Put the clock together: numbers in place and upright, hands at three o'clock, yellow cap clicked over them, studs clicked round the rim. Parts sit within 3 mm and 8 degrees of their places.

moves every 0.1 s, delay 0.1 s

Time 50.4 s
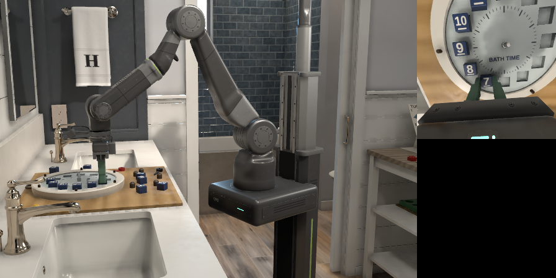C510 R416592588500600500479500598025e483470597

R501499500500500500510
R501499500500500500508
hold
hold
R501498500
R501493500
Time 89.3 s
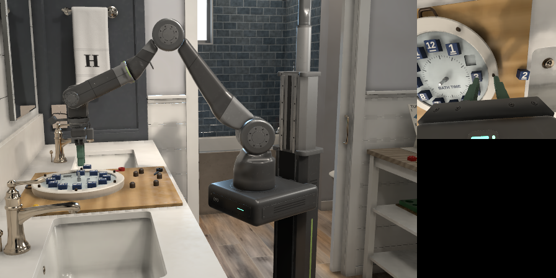C510 R390586624500600500482500598040e469478613

R495503550500506500500
R496507543500506501500
R497509530
R499507518501502500500
R500504508
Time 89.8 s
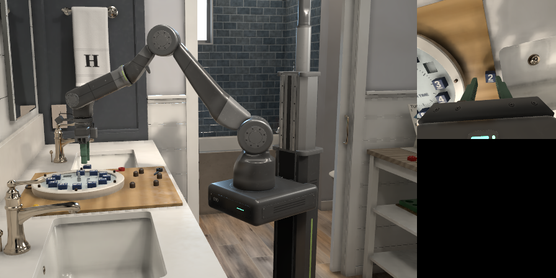C510 R388589646500600500491500600041e464482624

R501502502
hold
hold
hold
R503503501500501500500
R504507502
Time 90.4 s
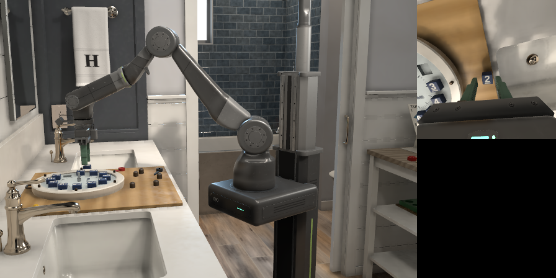C510 R387590647500600500492500600041e463483625

R503509502500501500500
R502508500500501501460
R502505500
R501501500
hold
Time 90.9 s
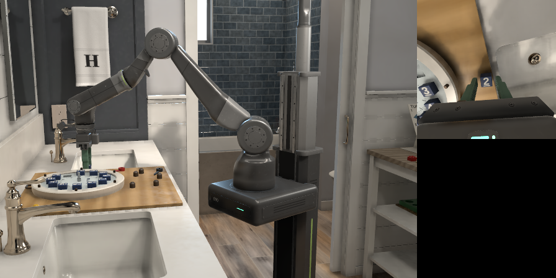C510 R388595648500600500494500600041e462484625

hold
hold
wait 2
R501493499
R501485497
R500474489500499500500
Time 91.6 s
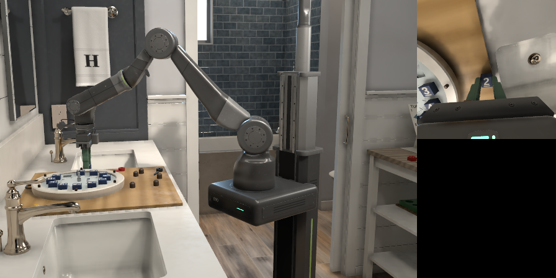C510 R388594648500600500494500600025e462484625

R498470479500497500500
R495477464500496500500
R493487452500495500500
R491495444500493499500
R491500444499493500500
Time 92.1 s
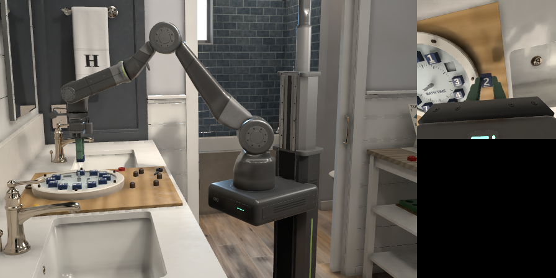C510 R385583633500600501488499599025e466480618

R493506453499495500500
R496509466500496500500
R498509481
R500507491
hold
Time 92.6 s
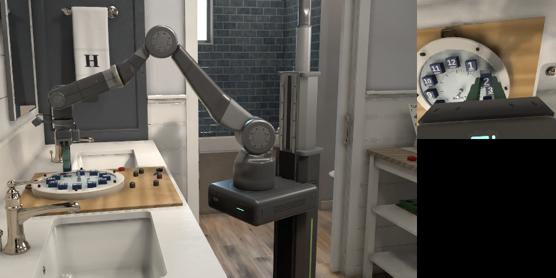C510 R381586611501600501479499598025e463484607

hold
hold
R501503500
R501507500
R501509500
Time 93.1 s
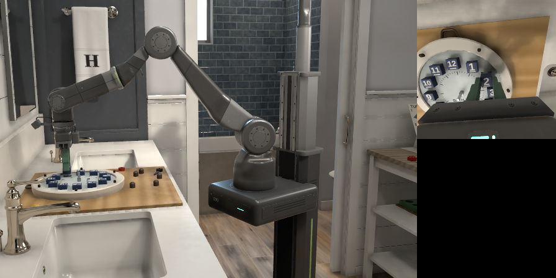C510 R381589611501600500479500598025e462485607

R501508500
R501506500
R501503500
R502501500
hold
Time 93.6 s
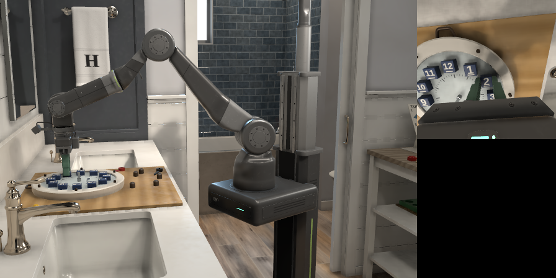C510 R381592611501600500479500598025e461486607

hold
hold
R501499499500499500510
R501499499500499500508
hold
hold
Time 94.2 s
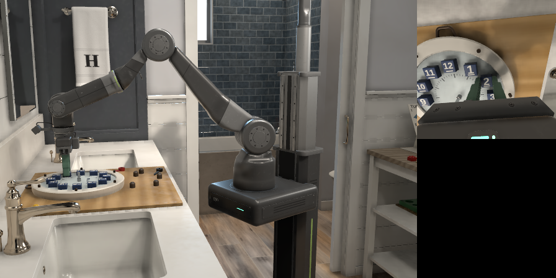C510 R381592611501600500478500598025e461486607

hold
hold
R501495500
R501489500
R503484502
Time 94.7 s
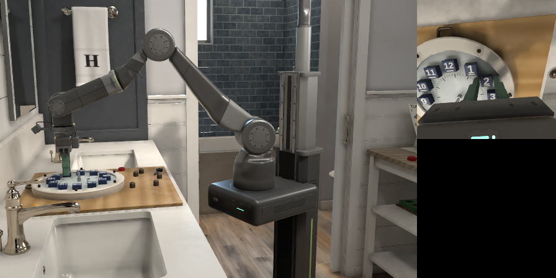C510 R381591611501600500478500598033e461486607

R506484505500498500500
R514488512500492500506
R524493523500486501500
R535497534500480500500
R543499543500475500500
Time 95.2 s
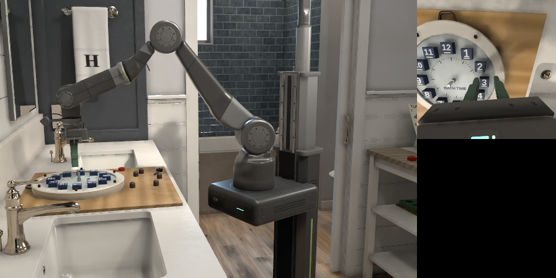C510 R388585618500600500464500593033e467480610

R547500547500472500500
R549501549500470500500
R545505545500472500500
R538510538500477500500
R528511527501483499500
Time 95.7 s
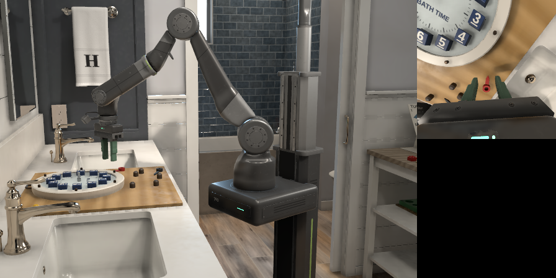C510 R413587643499600499423500564039e480469622

R517508515501490499500
R508504506501495500500
R504502502
hold
hold
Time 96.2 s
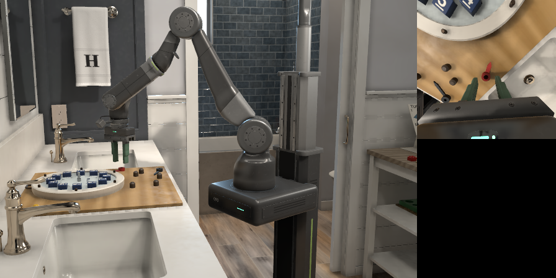C510 R419590649500600500415500553039e482468625

hold
hold
R501506500
R502513500500499500500
R502515500
R502512500500500500461
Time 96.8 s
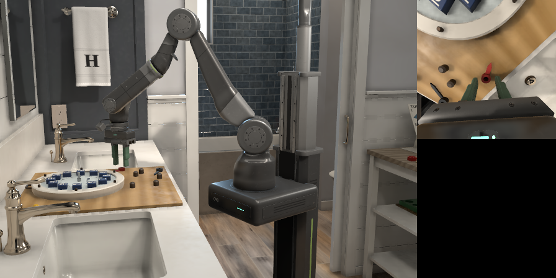C510 R419594649500600500414500552039e480469626

R502508500
R502504500
hold
hold
hold
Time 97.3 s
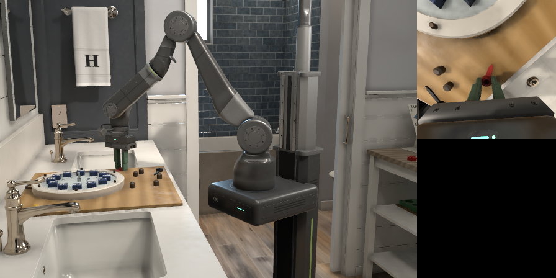C510 R420597649500600500415500552021e478471626

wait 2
R501492499
R500484497500502500500
R497472490500510500500
R493464481500519500500
R488466469500532500500
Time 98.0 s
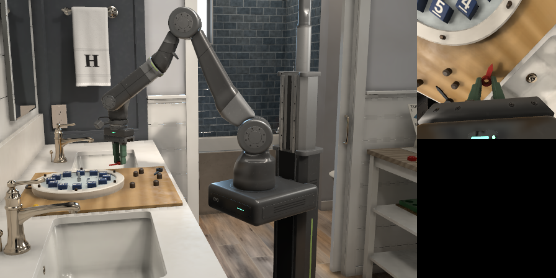C510 R418586645500600500423500564021e484467623

R484475460500542500500
R482487455500547500500
R481496453499550500500
R481500452499551501500
R481500453500550501500
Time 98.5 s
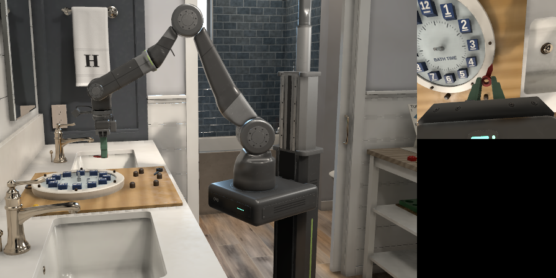C510 R407580621500600500499500600021e482468613

R482501453500550500500
R482503454499550500500
R483505458499545501500
R486506465500538501500
R492505476500526500500
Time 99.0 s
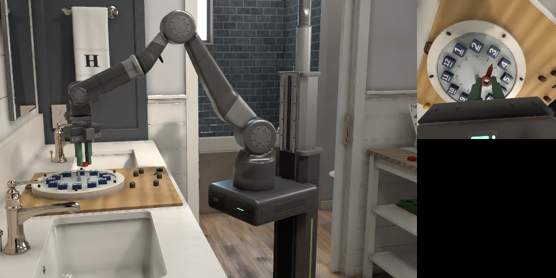C510 R398582600500600500570500571021e477473604

R496503487499514500500
R499500496499506501500
hold
hold
hold
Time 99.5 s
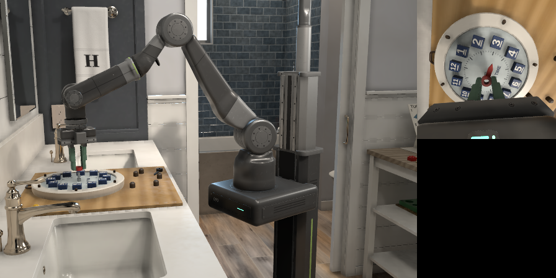C510 R396583595500600500583500556021e474475601

R501505500
R501511500
R501514500
R501514500
R501512500
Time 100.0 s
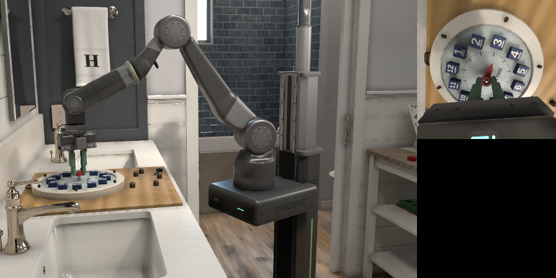C510 R396589595500600500583500556021e472477600

R502509500
R502506500
R501504500
hold
hold
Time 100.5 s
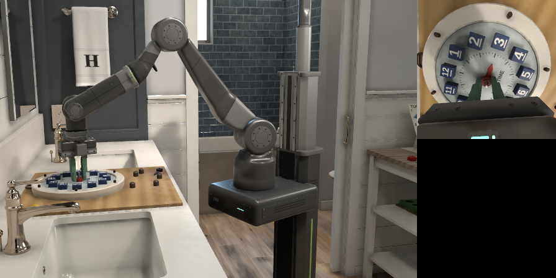C510 R396592595500600500583500556021e470479599

R501499500500500500510
hold
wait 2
R502498500
R502492500
R501485500
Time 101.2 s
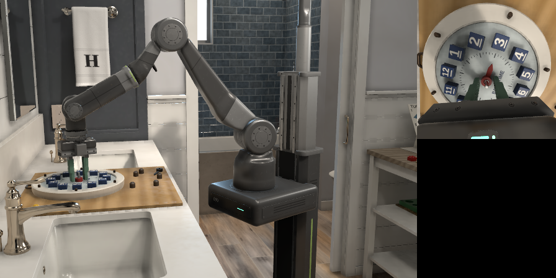C510 R396592595500600500583500556031e471478600

R501476500
R503472502500498500500
R509478507500493500500
R516489513500486500508
R525495522500477500500
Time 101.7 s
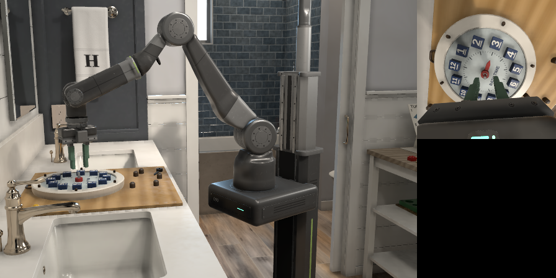C510 R398581597500600500578500562031e477472602

R534498530500468500500
R542499536500461500500
R546499539501458500500
R547499540501457500500
R547500540500456500500
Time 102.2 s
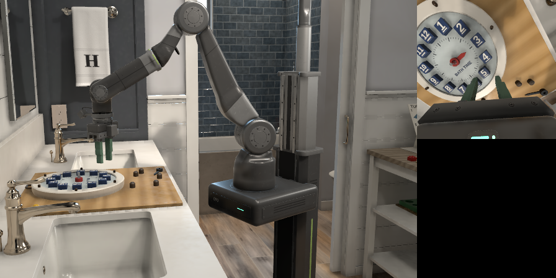C510 R416581613500600500531500595039e489464610

R546502540500456500500
R546504540501456500500
R546509539501456500500
R544514538501458499500
R537516532501465499500
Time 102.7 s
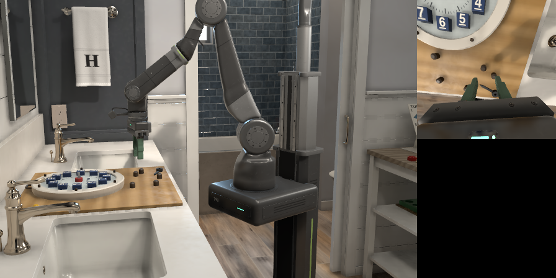C510 R443584636499600500445500584039e505457620

R529515525500472500500
R519511516500481500500
R510507508501490500500
R504503502
hold
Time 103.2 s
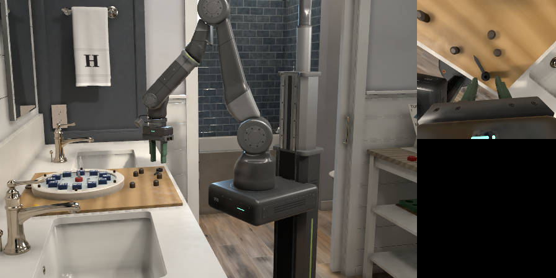C510 R454590646500600500418500558039e505457623

R501500500500500500500
hold
hold
R500499499
hold
R501503499
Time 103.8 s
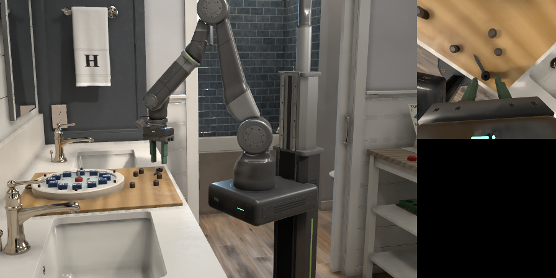C510 R454590646500600500418500557039e505457623

R502510498500501500500
R502515498
R501515499
R501511500500500500461
R501506500
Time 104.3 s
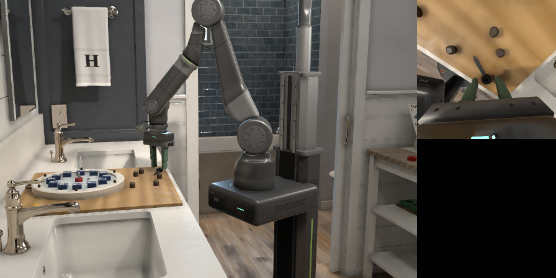C510 R455596646500600500419500558039e500459624

R501502499
R501500499
hold
hold
hold
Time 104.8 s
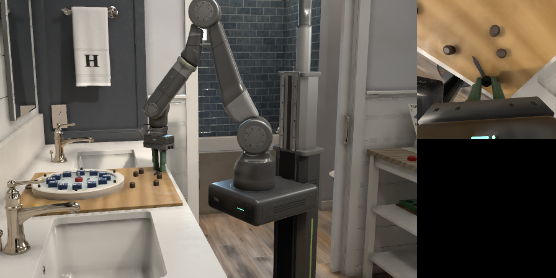C510 R455597646500600500419500558021e498460624

hold
hold
hold
R500500499
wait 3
R500493499
R499484498500501500500
R492472491500505500500
R482464483500511500500
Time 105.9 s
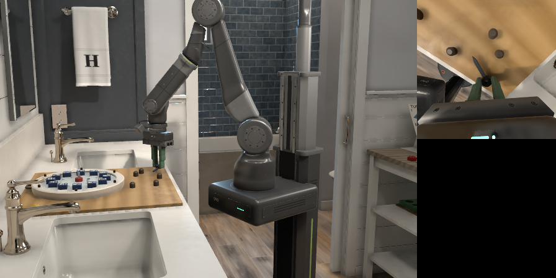C510 R454593645500600500419500559021e501459624

R469467472500518500500
R458476462500523500500
R451487456500526500500
R448495454500528500500
R448500454499529500500
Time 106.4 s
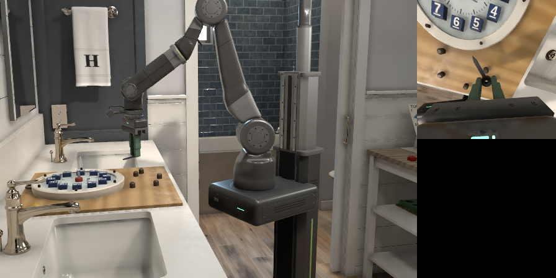C510 R433580627501600501448500586021e502458617

R448501454499529501500
R448502454500529501500
R450504455500529501500
R456506461499525501500
R464507468499520501500
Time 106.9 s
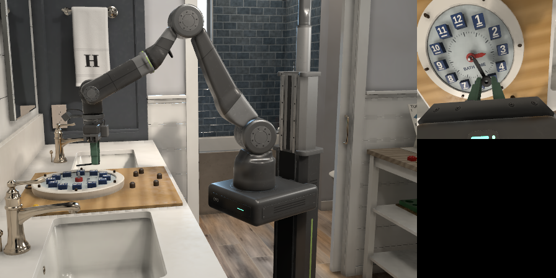C510 R405581603501600501499499600021e483468606

R477506480499514501500
R489503489500507501500
R497501496500503500500
hold
hold
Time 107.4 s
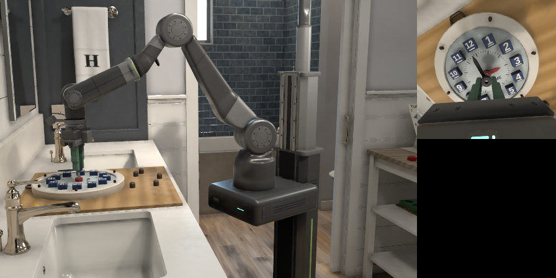C510 R396583595500600500517500599021e474475600

R501499501
hold
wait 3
R502499501
hold
R501499500
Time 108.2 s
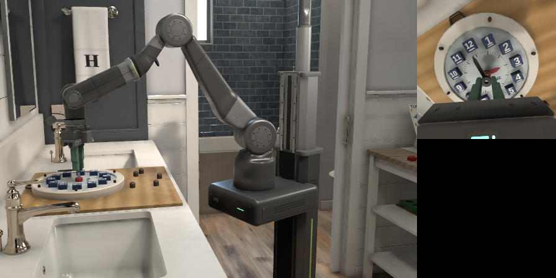C510 R396583595501600500517500599021e474475600

hold
R501500500
R501503500
R501506500
R501507499
R501508500
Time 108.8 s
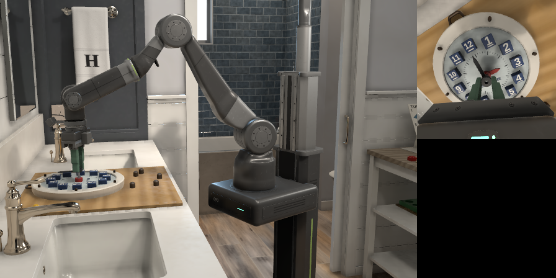C510 R396585595501600500517500599021e473476600

R501509500
R501507500
R501505500500500501500
R501503500
hold
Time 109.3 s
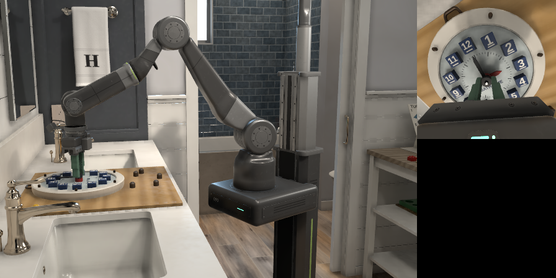C510 R396589595500600500517500599021e472477600

hold
hold
R501499500500500500510
hold
hold
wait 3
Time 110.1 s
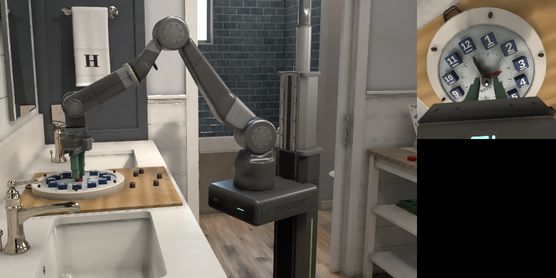C510 R395590595500600500517500599031e471478600

R502496500
R502489500
R501482499
R500478497
R499481490
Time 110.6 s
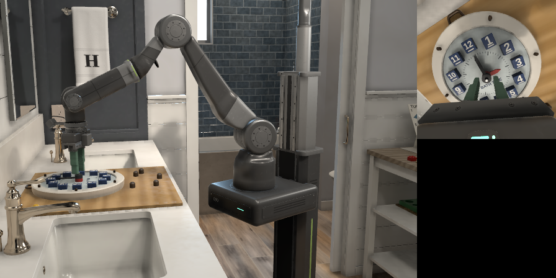C510 R395583595500600500517500599031e474475600

R497490479
R494497465
R491500451
R490499442
R489499439
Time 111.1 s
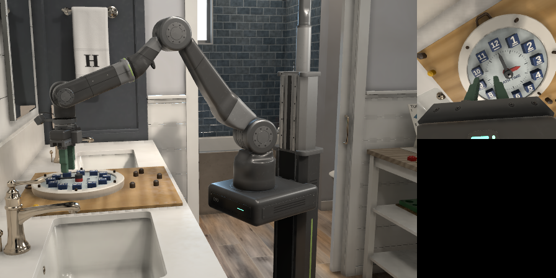C510 R391581574500600500517499599031e472480590

R488502438
R488507438
R490513444
R492518453
R494518467
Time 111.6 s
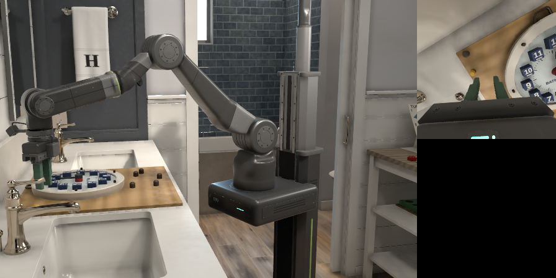C510 R385585545500600501517499599031e467492576

R497513481
R499506492
hold
R501500500
hold
hold
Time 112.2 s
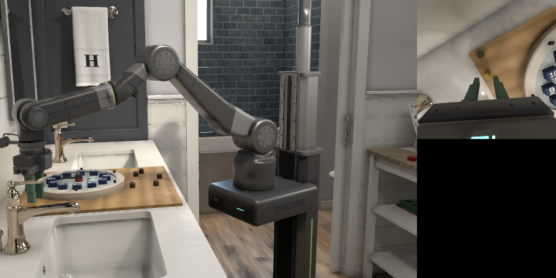C510 R383590537500600500517500599031e464499570

R500505502
R499512503
R499515502
R500513501500500500469
R501508500
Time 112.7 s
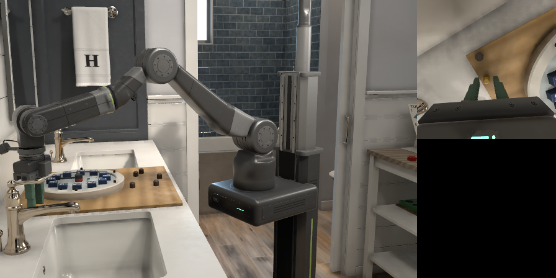C510 R383596538500600500517500599031e462502570

hold
R501499500
hold
hold
hold
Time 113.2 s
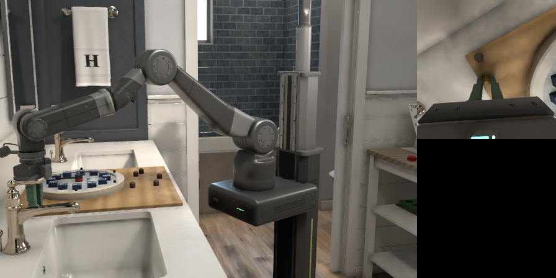C510 R383597538500600500517500599017e462502569

hold
R501493501
R501484503
R503471512
R506464523
R510466539
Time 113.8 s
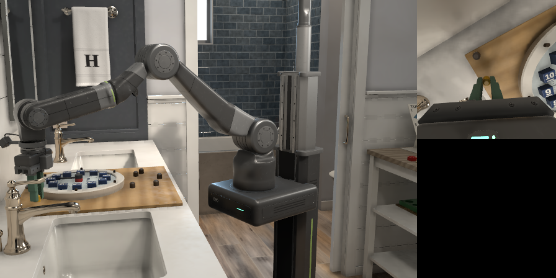C510 R383588541500600500517500599017e464498571

R513475552
R514486560
R514495564
R515500565
R515501563
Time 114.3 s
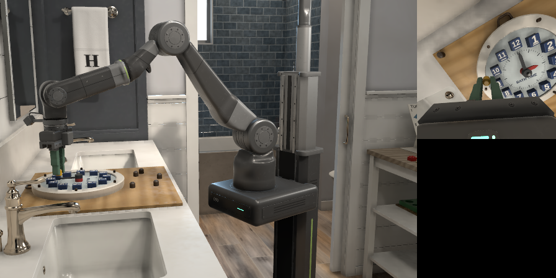C510 R390580571500600500517500599017e471482588

R514504555
R511506544
R507505528
R504503514
R503501505
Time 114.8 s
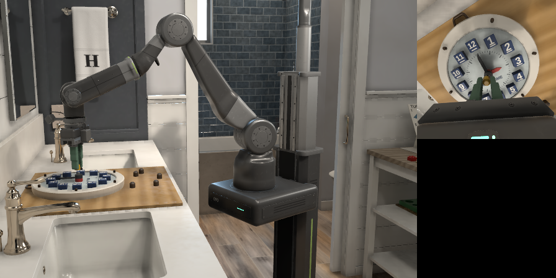C510 R396582595500600500517500599017e474475600

hold
hold
hold
R501503500
R501507500
R501508500
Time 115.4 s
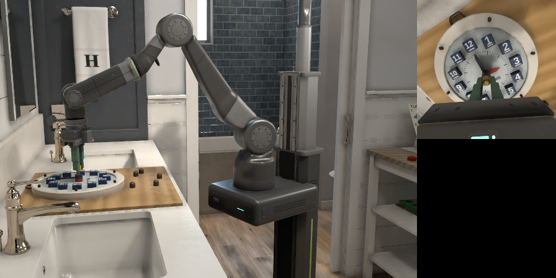C510 R396584595500600500517500599017e474476600

R501506500
R501505500
hold
hold
R501504500
R501508500
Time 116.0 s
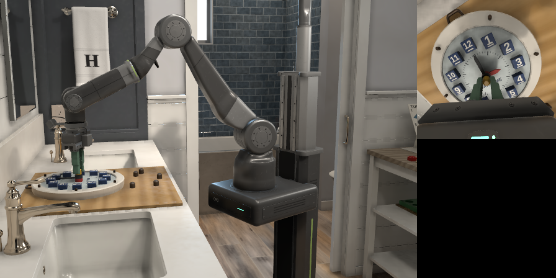C510 R396586595500600500517500599017e473476600

R501510500
R501512500
hold
hold
R500506500
R501501500500500499510
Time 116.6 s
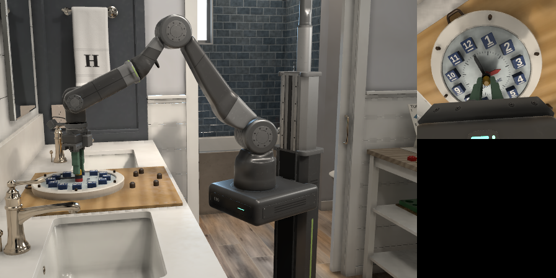C510 R396586595500600500517500599017e473477600

R501500500500500500509
hold
hold
hold
hold
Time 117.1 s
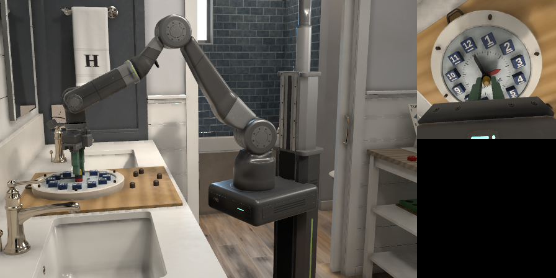C510 R396586595500600500517500599026e473476600

R501497500500500500507
R501492500
R502486500
R507482500
R513482500
